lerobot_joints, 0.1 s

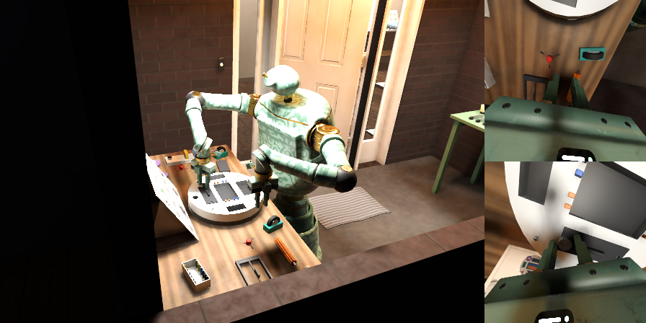R joints 113 27 -116 103 -107 80 -149, 485 -115 90, 0 0 -100, -31 95 0, 33. L joints 99 58 -82 119 132 -118 -3, 442 252 179, 0 0 -100, -97 25 0, 24. Torso joints 260. Base. Camera 1227 1141 1022, -53 -69 -49, -80 60 3
{"right_j1.pos": 112.6, "right_j2.pos": 27.0, "right_j3.pos": -116.1, "right_j4.pos": 102.8, "right_j5.pos": -106.8, "right_j6.pos": 80.0, "right_j7.pos": -148.6, "right_grip.pos": 30, "left_j1.pos": 99.1, "left_j2.pos": 57.6, "left_j3.pos": -82.4, "left_j4.pos": 119.2, "left_j5.pos": 131.9, "left_j6.pos": -118.2, "left_j7.pos": -3.2, "left_grip.pos": 22, "t1.pos": 259.7, "forward.pos": 0.0, "left.pos": 0.0, "turn_left.pos": 0.0}

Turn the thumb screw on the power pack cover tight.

{"right_j1.pos": 112.6, "right_j2.pos": 27.0, "right_j3.pos": -116.2, "right_j4.pos": 102.7, "right_j5.pos": -106.7, "right_j6.pos": 80.0, "right_j7.pos": -149.2, "right_grip.pos": 30, "left_j1.pos": 99.1, "left_j2.pos": 57.6, "left_j3.pos": -82.4, "left_j4.pos": 119.3, "left_j5.pos": 131.9, "left_j6.pos": -118.2, "left_j7.pos": -3.2, "left_grip.pos": 22, "t1.pos": 259.6, "forward.pos": 0.0, "left.pos": 0.0, "turn_left.pos": 0.0}
